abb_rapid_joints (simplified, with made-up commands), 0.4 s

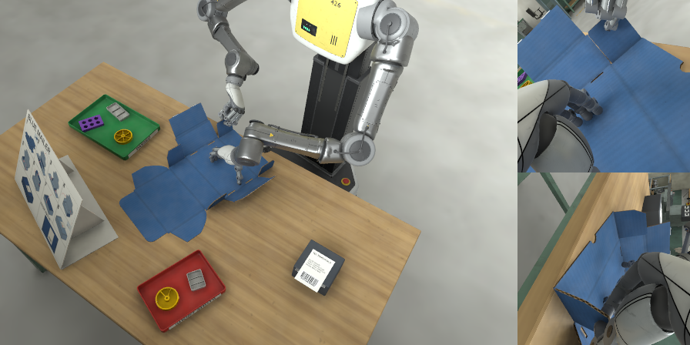R joints 6 52 -62 133 -13 -50 -6, 441 -172 859, 66 -22 -72, 24 97 -8, 0, tips 19 43 122, 19 59 123, 7 47 77, -11 43 69. L joints 39 22 -51 92 66 -67 -44, 563 -27 812, 7 -2 -100, 16 99 -1, 104, tips 8 16 130, 25 -118 131, 7 -120 130, -11 -119 128. Torso joints 798. Base. Camera 1223 614 2052, -47 -36 -81, -65 76 4
T_ROB_R: MoveAbsJ [6.3,52.3,-62.0,132.5,-13.4,-50.3,-5.8], v10, fine, tool0;
T_ROB_R: g_MoveTo 0.0;
T_ROB_R: Set_thumb [18.5,43.5,121.7];
T_ROB_R: Set_index [19.2,58.7,123.3];
T_ROB_R: Set_middle [7.0,46.8,77.0];
T_ROB_R: Set_ring [-10.8,43.4,68.9];
T_ROB_L: MoveAbsJ [38.7,21.6,-50.6,92.3,65.8,-66.6,-44.4], v10, fine, tool0;
T_ROB_L: g_MoveTo 103.7;
T_ROB_L: Set_thumb [8.0,16.2,129.9];
T_ROB_L: Set_index [24.7,-118.0,131.2];
T_ROB_L: Set_middle [6.7,-120.2,130.2];
T_ROB_L: Set_ring [-10.8,-118.7,128.1];
Set_torso [797.6];
Set_base [0.0,0.0,0.0];

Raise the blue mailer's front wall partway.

T_ROB_R: MoveAbsJ [7.6,52.3,-62.3,132.9,-11.5,-52.0,-5.9], v20, fine, tool0;
T_ROB_R: g_MoveTo 0.6;
T_ROB_R: Set_thumb [19.5,59.2,114.7];
T_ROB_R: Set_index [22.2,42.8,113.5];
T_ROB_R: Set_middle [7.1,46.8,73.0];
T_ROB_R: Set_ring [-10.8,43.5,63.9];
T_ROB_L: MoveAbsJ [38.5,21.3,-51.2,90.9,65.6,-66.4,-45.1], v20, fine, tool0;
T_ROB_L: g_MoveTo 98.5;
T_ROB_L: Set_thumb [7.4,-6.1,132.9];
T_ROB_L: Set_index [23.7,-102.6,135.6];
T_ROB_L: Set_middle [6.6,-110.2,133.1];
T_ROB_L: Set_ring [-10.9,-119.3,127.5];
Set_torso [796.7];
Set_base [0.0,0.2,0.0];
